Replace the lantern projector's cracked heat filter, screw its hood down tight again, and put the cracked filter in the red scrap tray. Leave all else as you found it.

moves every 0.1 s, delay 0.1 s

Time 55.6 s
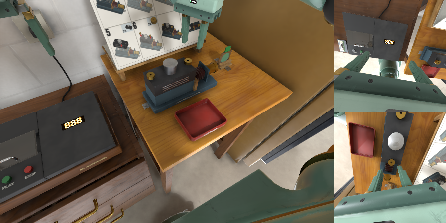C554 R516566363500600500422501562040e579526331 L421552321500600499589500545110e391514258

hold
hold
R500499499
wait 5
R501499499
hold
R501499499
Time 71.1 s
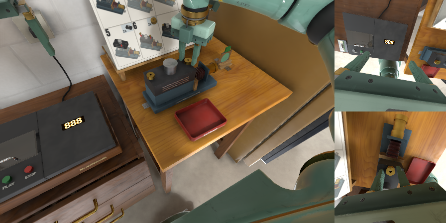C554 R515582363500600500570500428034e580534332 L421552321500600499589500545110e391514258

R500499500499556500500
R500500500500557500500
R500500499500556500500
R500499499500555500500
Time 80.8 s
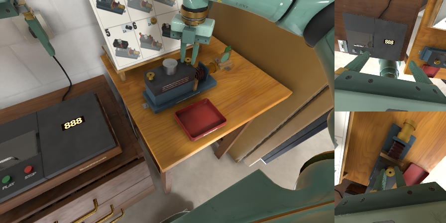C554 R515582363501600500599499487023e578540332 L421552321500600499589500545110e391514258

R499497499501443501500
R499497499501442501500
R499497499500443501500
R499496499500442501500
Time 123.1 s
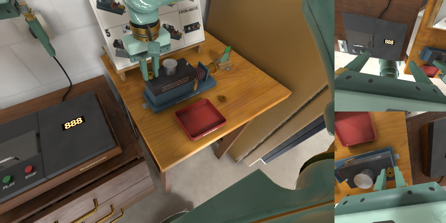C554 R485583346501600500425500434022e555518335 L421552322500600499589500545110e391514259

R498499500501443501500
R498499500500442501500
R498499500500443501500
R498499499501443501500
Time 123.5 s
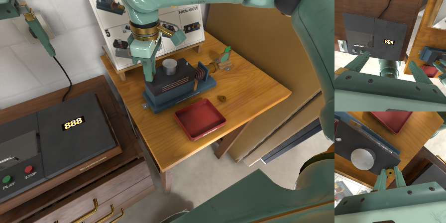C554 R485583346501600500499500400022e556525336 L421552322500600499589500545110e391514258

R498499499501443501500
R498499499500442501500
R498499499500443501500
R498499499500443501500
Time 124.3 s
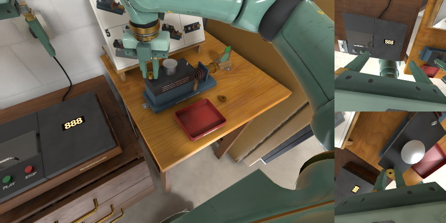C554 R485583346501600500600499508022e555539337 L421552322500600499589500545110e391514258

R499498499500442501500
R500498499500443501500
R500498499500443501500e495520499
R500499499501443500500
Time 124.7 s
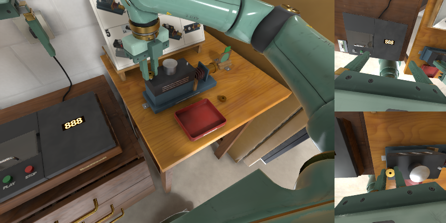C554 R485582346500600500560500580022e554547337 L421552322500600499589500545110e391514259

R500499499501444500500e496511499
R500498499501448500500e499501500
R501498500500468500500
R501499500500488500500
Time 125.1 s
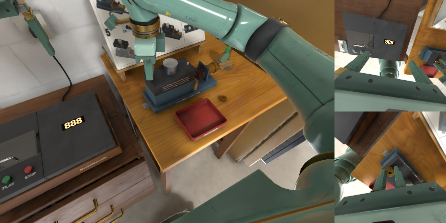C554 R485581346500600501487500599022e553548336 L421552321500600499589500545110e391514258

hold
hold
R500497499
R501494499
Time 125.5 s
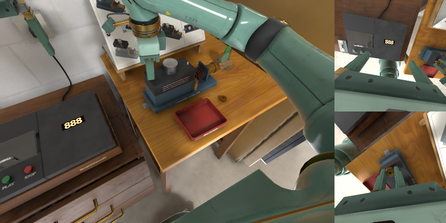C554 R485581346500600500482500598022e553548336 L421552321500600499589500545110e391514258

R502490495500501500500
R503488489500503500500
R505490479500507500500
R508495470499510500500
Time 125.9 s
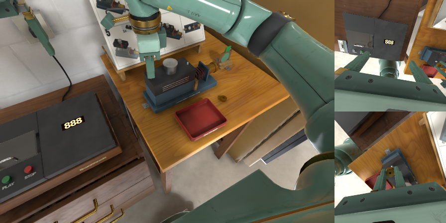C554 R486577343500600501486499599022e554544337 L421552321500600499589500545110e391514258

R510506465499513500500
R510518465499515500500
R509531468499516500500
R508539472499515500500
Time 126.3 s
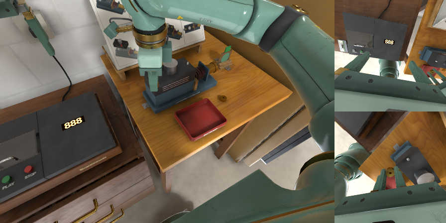C554 R489582329500600501506499600022e559546336 L421552321500600499589500545110e391514258

R507543475499515500500
R506543477500515500500
R505540482500512500500
R503537486500509500500
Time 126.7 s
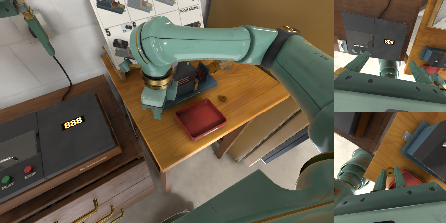C554 R492600318500600500528500596022e562557334 L421552321500600499589500545110e391514258

R502530491500505500500
R501521496500502500500
R501512499
R500506500500500500518
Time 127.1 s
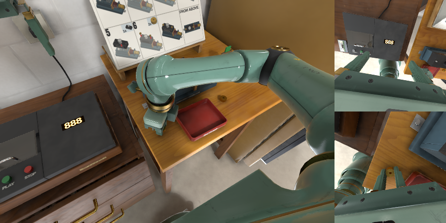C554 R493612315500600500534500594022e563564331 L421552321500600499589500545110e391514258

hold
hold
hold
hold
hold
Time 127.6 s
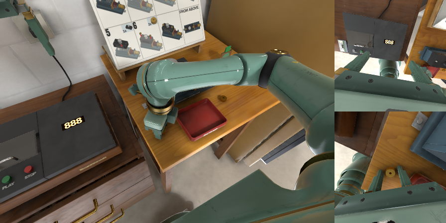C554 R493613316500600500534500594040e562565331 L421552321500600499589500545110e391514258

R501496499
R501490500500501500540
R500480503500505500540
R499471507500512500540
R499463513500523500537
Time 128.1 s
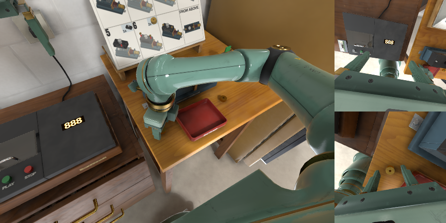C554 R493607316500600500539500592082e562558333 L421552321500600499589500545110e391514258

R499458519500533500500
R499454524500541500500
R498452527500545500500
R498452528499547500500
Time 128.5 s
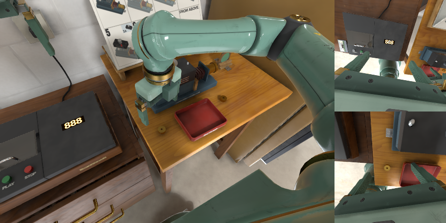C554 R492589325500600501580500560110e563540336 L421552321500600499589500545110e391514258

R498452528499547499500
R498452527500546499500
R498453527500546500500
R501460528500547500500
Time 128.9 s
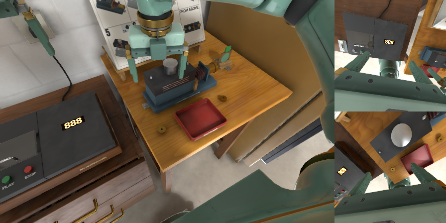C554 R491568337500600500600500495110e563521335 L421552321500600499589500545110e391514258

R505472528500547500500
R512493527500546500500
R518513525500543500500
R518529520500534500500
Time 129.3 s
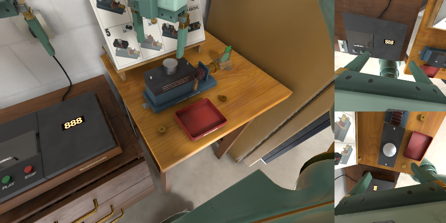C554 R495561349500600500573500432110e566515333 L421552321500600499589500545110e391514258

R514538513500524500500
R508542507501513500500
R503541502
R500536499500500500500
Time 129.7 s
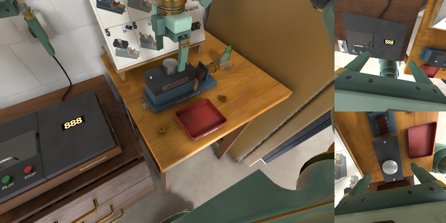C554 R500577354500600500549500413110e569523334 L421552321500600499589500545110e391514258

R500529499500500500500
R500519500
R501510500500500500460
R500504499500500500460
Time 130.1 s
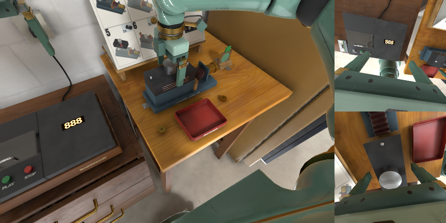C554 R500588354500600500549500413110e569528335 L421552321500600499589500545110e391514258

R500501499500500500460
R500500499500500500460
R500500499501500500490
R500500499500500500490
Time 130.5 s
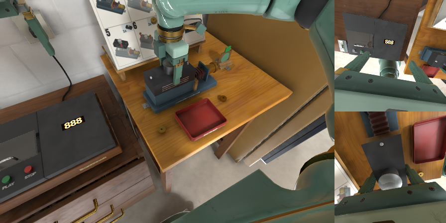C554 R500589354500600500549500413075e569528335 L421552321500600499589500545110e391514258

R500500500500500500490
hold
hold
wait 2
R501496499
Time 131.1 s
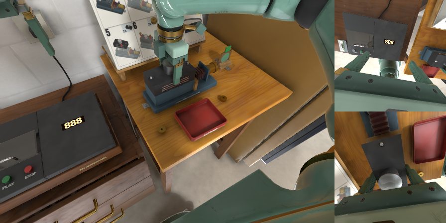C554 R500589354500600500549500413075e569528335 L421552321500600499589500545110e391514258

R501491499
R500482499
R500473499
R500467499
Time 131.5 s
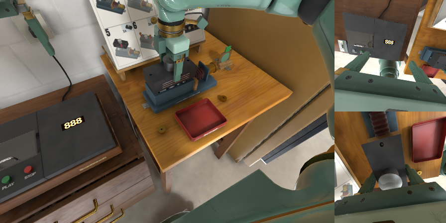C554 R500582354500600500549500413075e569525334 L421552321500600499589500545110e391514258

R501466500
R505470499
R511475498
R523487497
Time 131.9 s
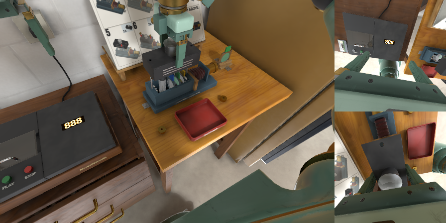C554 R502570354500600500549500413075e571519332 L421552321500600499589500545110e391514258

R534498496
R544508495
R550513494
R553515494
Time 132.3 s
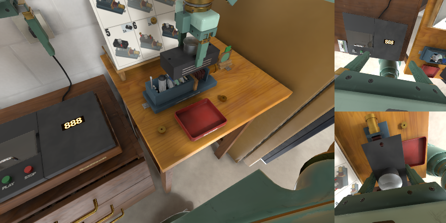C554 R520572352499600500549501413075e587522327 L421552321500600499589500545110e391514258

R552515495
R550517499
R547519504
R545522513
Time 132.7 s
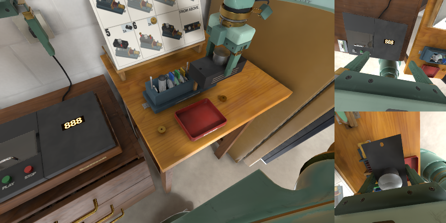C554 R541580352499600500549500413075e604530317 L421552321500600499589500545110e391514258

R543524521
R540524525
R538524527
R538525528502500500500
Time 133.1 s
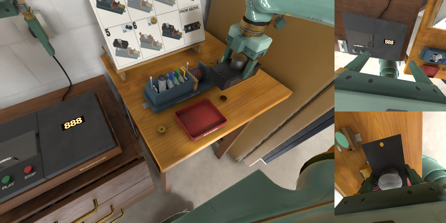C554 R558591361500600499549499413075e610535311 L421552321500600499589500545110e391514258

R538525527
R534525524
R528525520
R517522513
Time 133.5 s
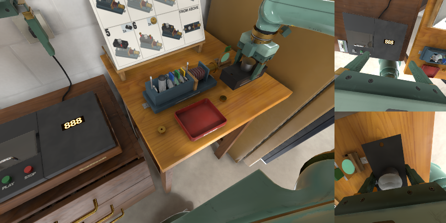C554 R573602371499600500549500413075e610538311 L421552321500600499589500545110e391514258

R509517507
R503510502
R500506500500500500534
hold
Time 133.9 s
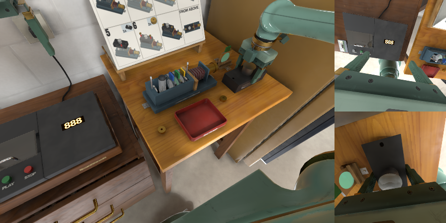C554 R575608373500600500549500413090e610539311 L421552321500600499589500545110e391514258

hold
hold
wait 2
R500496500
R500491500e501494499
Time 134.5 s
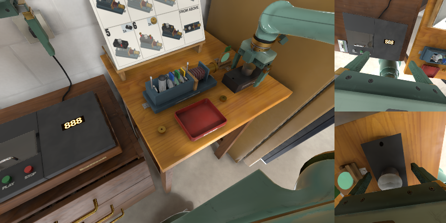C554 R575608373500600500549500413109e610539311 L421552321500600499589500545110e391514258

R500483499
R500475499
R501470499
R500467500
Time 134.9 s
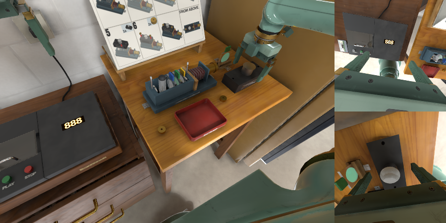C554 R575598373499600500549500413109e611536311 L421552321500600499589500545110e391514258

R499467499500499500500
R495469498500497499460
R486474496500491499460
R474479494500483500460
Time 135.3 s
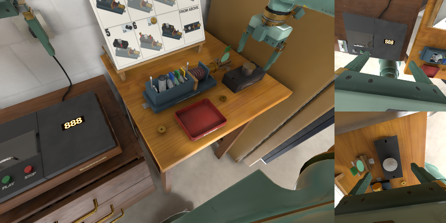C554 R572585373500600501555500416079e610534311 L421552321500600499589500545110e391514258

R463486491500475500460
R453491488500470500460
R449493487500467500460
R448494487499466500460
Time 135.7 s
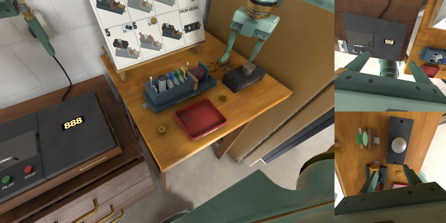C554 R554581369500600501584500446069e604532317 L421552321500600499589501545110e391514258

R448494487500466500500e474492520
R448494487500466500500
R448493486500466501460
R449494487500467501481
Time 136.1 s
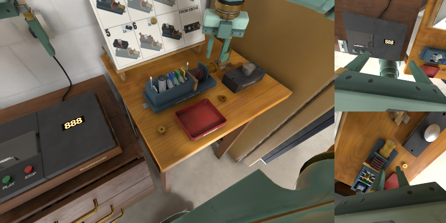C554 R531578364500600500600500494024e592530326 L421552321500600499589500545110e391514259

R449494488500467500500
R451495488500468500500
R459498489500473501500
R470501492500480501500
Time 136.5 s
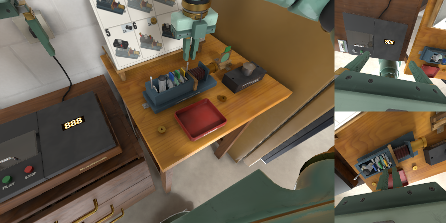C554 R511577359501600500592500540012e577530333 L421552321500600499589500545110e391514258

R484502496500489501500
R493503498
R498502499501499500500
hold
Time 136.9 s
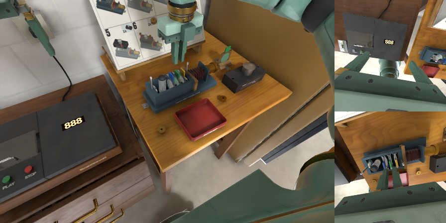C554 R506578358500600500587500549012e573531334 L421552321500600499589500545110e391514258

hold
hold
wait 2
R501505499
R501512499
